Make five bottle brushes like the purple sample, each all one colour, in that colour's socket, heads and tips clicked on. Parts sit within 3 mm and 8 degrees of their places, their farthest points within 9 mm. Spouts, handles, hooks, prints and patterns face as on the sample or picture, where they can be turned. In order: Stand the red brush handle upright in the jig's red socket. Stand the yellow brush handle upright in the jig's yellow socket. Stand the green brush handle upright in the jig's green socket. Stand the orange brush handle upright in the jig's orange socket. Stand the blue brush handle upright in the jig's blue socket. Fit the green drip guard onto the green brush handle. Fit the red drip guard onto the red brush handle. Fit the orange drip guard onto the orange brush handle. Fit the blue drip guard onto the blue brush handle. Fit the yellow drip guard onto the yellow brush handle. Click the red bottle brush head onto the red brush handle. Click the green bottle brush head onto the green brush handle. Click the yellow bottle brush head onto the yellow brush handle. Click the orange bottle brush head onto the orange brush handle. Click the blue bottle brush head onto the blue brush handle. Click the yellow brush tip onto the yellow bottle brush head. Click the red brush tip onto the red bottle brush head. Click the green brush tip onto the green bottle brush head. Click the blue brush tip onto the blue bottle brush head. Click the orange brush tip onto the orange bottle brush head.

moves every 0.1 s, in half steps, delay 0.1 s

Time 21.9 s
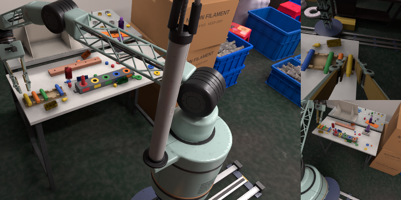C542 R357753534533581452418500443030e422637519

hold
R503502501500500500500
hold
R503516501
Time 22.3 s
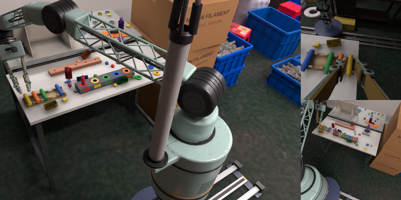C542 R357754534533581452418500443030e422637519

R503532501
R502546499
R500546500
R500536500
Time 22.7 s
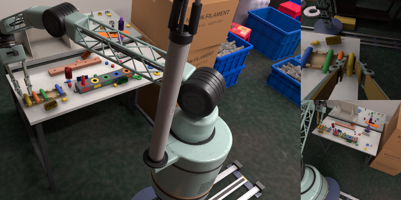C542 R358759534533581452418500443030e421642519

R500524500
R500506500
R500502500
hold
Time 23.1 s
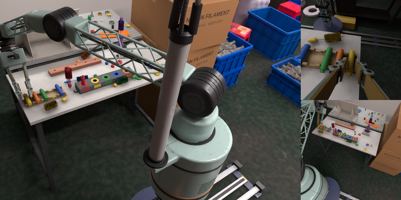C542 R358764534533581452418500443030e421646519

hold
R500500500500500500485
hold
hold
hold
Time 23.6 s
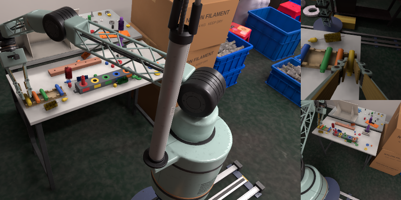C542 R358765534533581452418500443022e421646519

hold
R500500500500500500493
R500500500500500500504
hold
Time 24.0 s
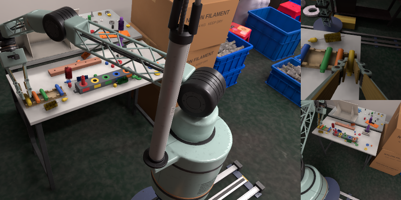C542 R358765534533581452418500443020e421646519

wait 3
R500480500
R503462501
R512444504509502501500
R524444506515504501500
R535446508523504500500
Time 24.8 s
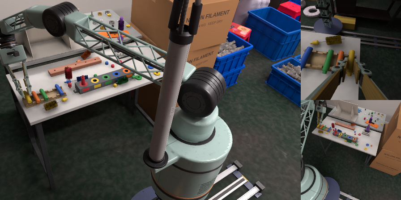C542 R358759534533582453417501444020e422638519

R543458512530504500500
R550464514533504498500
R559466517538504499500
R566468518542502498500
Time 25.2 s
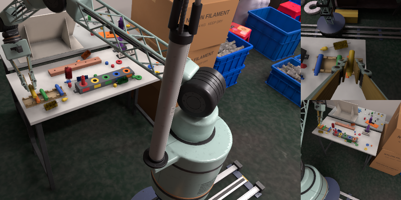C542 R367750536530589467415510449020e426608515

R573468518544502499500
R575470519544500499500
R578472521544500499500
R580474520542500499500
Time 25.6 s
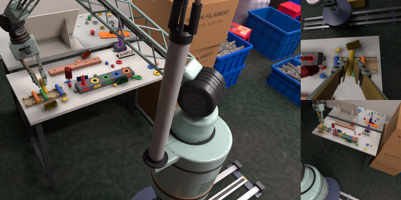C542 R382744540529595492413522456020e433582506

R580474522543498501500
R583472523542496504500
R578472522538496505500
R573472520534496507500
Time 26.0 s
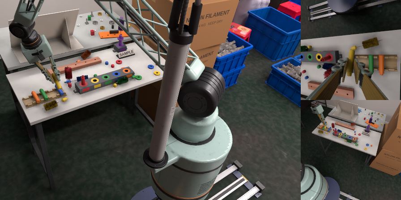C542 R396739544526595516412530462020e440563497

R566476518530496506500
R560478519528496507500
R556482520524496508500
R554484519522496509500
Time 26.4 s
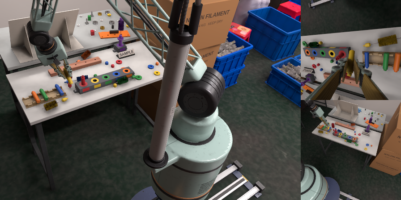C542 R413733549517590540411532467020e446552491

R550486520521496510500
R548488521519496510500
R547490523517496511500
R548494525516496513500
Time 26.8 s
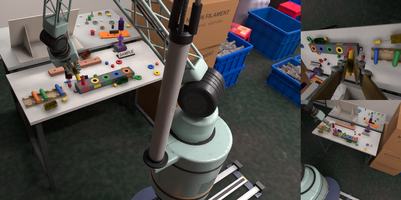C542 R423730553509584553410529468020e451547491

R546496526516496513500
R545502530516496515500
R545508535517496517500
R545516541518496519500
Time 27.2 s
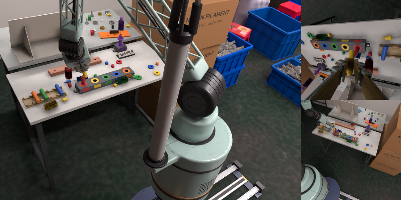C542 R433730559498579562408523468020e454547496

R545528547519496523500
R543538548520496527500
R535548545519496529500
R528552535518496525500
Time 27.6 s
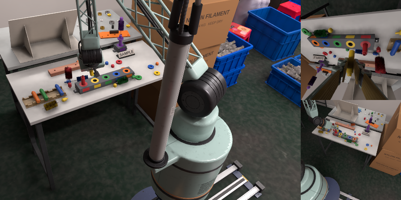C542 R442734568484570570406512467020e453558510

R517550524514498520500
R509544514511500513500
R505532507507500506500
R501520504
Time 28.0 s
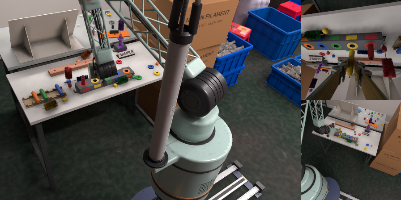C542 R446744573473560575406500466020e448578526

R501508502
hold
hold
R500502500
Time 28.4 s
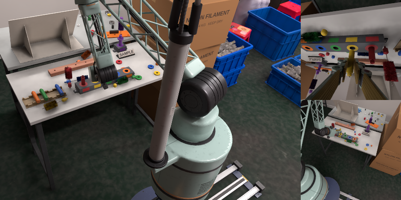C542 R446747573473559576406500466020e446583527

R500514500
R500526500501500502500
R500534500
R500534500
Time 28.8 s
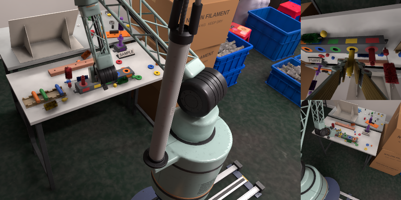C542 R446749573473559576406500466020e445586528

R500536500
R500534500
R500526500
R500516500
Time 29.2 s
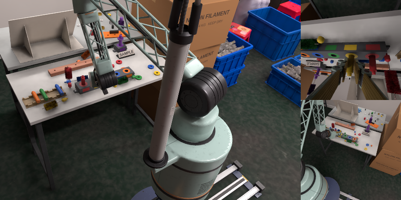C542 R446757573472558576406500466020e443594531

hold
hold
hold
R500500500500500500510
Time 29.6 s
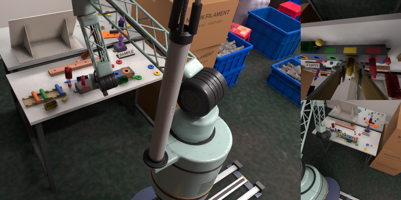C542 R446759573472558576406500466020e442597531

hold
hold
hold
hold
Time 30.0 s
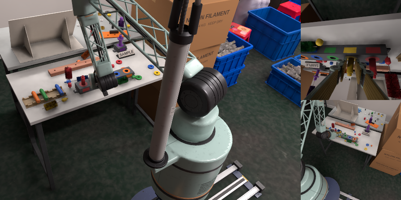C542 R446759573472558576406500466028e442597531

hold
hold
hold
R505486490
R508468476499500498500
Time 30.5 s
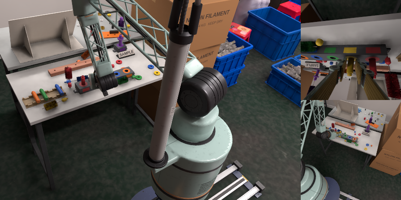C542 R446759573472558576406500466030e442597531

R507448461495502491500
R501440457489504483500
R486442456487506475500
R474448458483506472500
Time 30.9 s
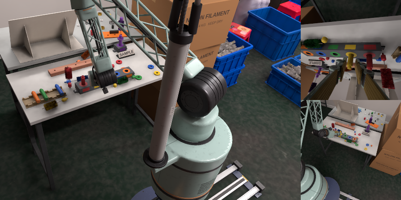C542 R447750567476562575406503467030e442584522

R458460462481508471500
R450468467479510471500
R443476472478508474500
R444484476477508479500
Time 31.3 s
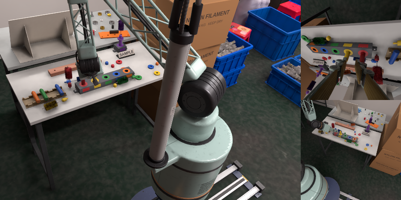C542 R441741559492573568406518470030e445562503

R450488480479506482500
R451494482480506486500
R456494484481504488500
R458494485481504490500
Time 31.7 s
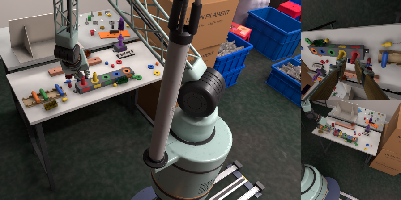C542 R430739555506582557408527471030e447554495

R460498489479504490500
R460500489480504492500
R460502489480502492500
R460504489478502493500
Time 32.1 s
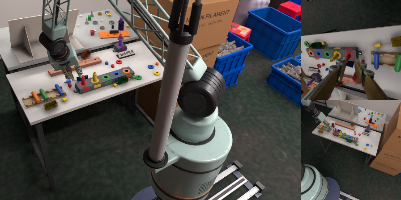C542 R421738552514588546409530471030e447553494

R458504490476502494500
R456504490474502493500
R452506490472502493500
R447510489468502493500
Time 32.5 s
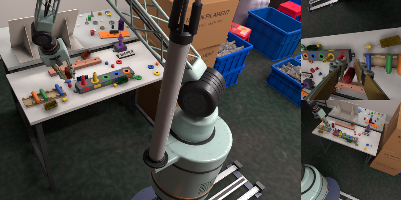C542 R412738550520593531411531467030e445557497

R442512492464500494500
R437514491460500495500
R438516493456498497500
R441518496456498497500
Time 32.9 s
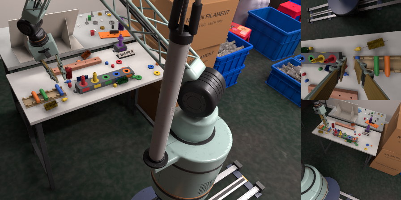C542 R402740548525596512412528462030e442566504

R444518497457496499500
R445520496457496499500
R448522498455494499500
R451526501457494499500
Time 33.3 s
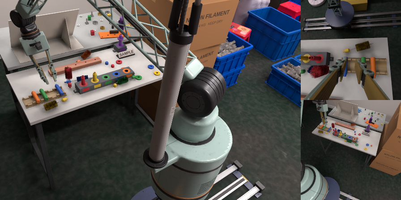C542 R388743547529594481414517452030e437585515

R458530502461494499500
R466530500466494500500
R476530498474496499500
R487530500483498500500
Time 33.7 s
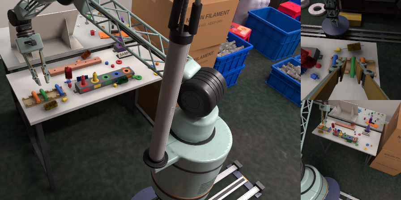C542 R378748547532585459417504444030e432611525

R496526499489500500500
R500520500
hold
R502504499
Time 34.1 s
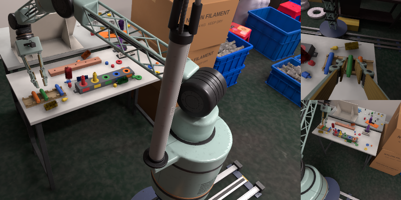C542 R376753547533581452418500443030e430624528

hold
hold
hold
R501518502
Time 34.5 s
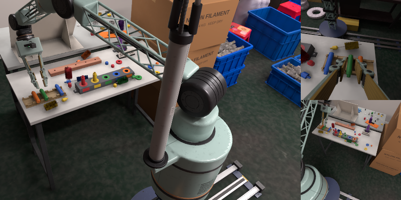C542 R376754547533581452417500443030e430624529

R501536502499498498500
R500550500
R500546500
R502532499
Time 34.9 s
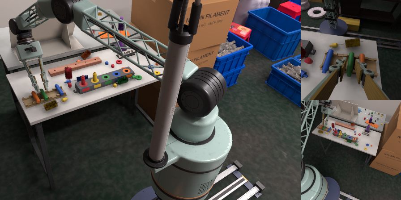C542 R376761547534581451418500443030e429630529

R500520500
R500508500
hold
hold
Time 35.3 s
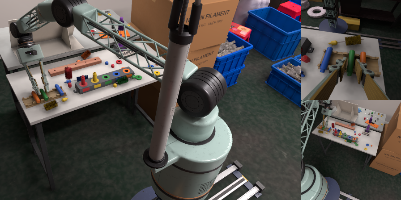C542 R376764547534580451418500443030e429634529

hold
R500500500500500500485
hold
hold
hold
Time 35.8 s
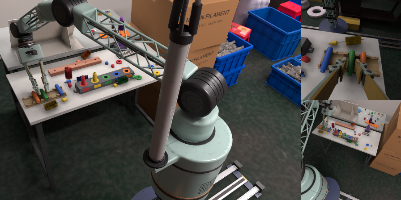C542 R376764547534581452418500443030e429634529

hold
hold
R498500501500500500493
R498500501500500500504
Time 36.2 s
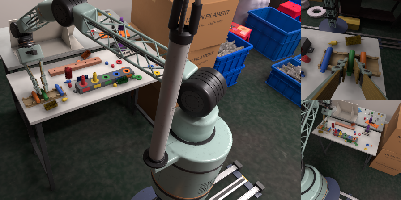C542 R376764547534581452418500443020e429634529

R500500500
hold
hold
hold
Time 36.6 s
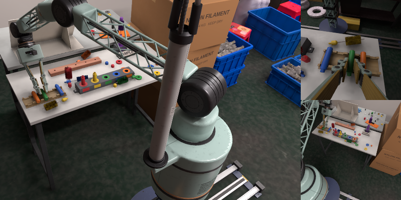C542 R376764547534581452418500443020e429634529

hold
R500482500
R502460499503500501500
R515440499509504501500
R528438496517506500500
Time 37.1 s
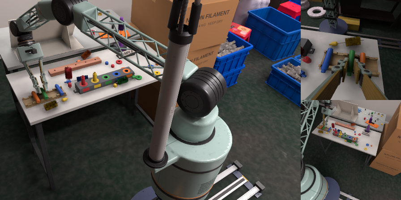C542 R376761547534581452418500443020e429630529

R543444495527508499500
R552454496533510497500
R560462495537510497500
R565466498539510496500
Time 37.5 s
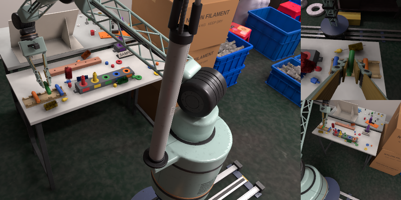C542 R384750546531588463414509449020e434603524

R570468498541508496500
R570470500541506496500
R573472503541506496500
R576472504542506498500
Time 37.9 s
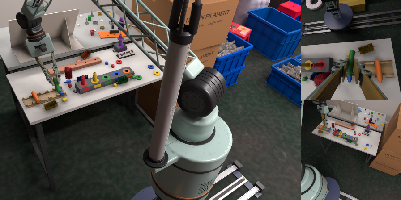C542 R398744546529595486411521460020e440577514

R580474509542504498500
R581472511542504498500
R578472516540502500500
R575474519539500501500
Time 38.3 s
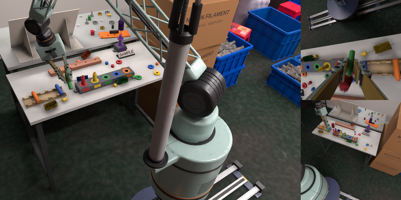C542 R414739547528595512409530471020e447560504

R568476524536500504500
R563478528532500505500
R558480532529500504500
R555482535527498505500
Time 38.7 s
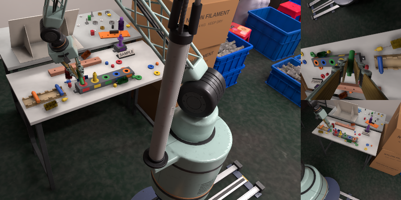C542 R428733552523591534408532479020e452550498

R550486537526498507500
R549488540525498510500
R545490541523496511500
R544496544523496511500
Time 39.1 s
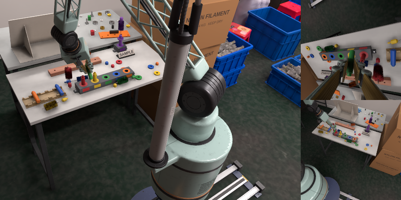C542 R439730559517585550406529483020e456546498

R544500546524498513500
R543506548523498515500
R545510552523496517500
R545522554524496519500
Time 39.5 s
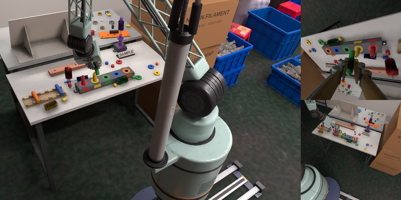C542 R448730568508578562404522484020e458547504

R546532556525496523500
R540544551523496523500
R533552543523496523500
R522554530520498520500
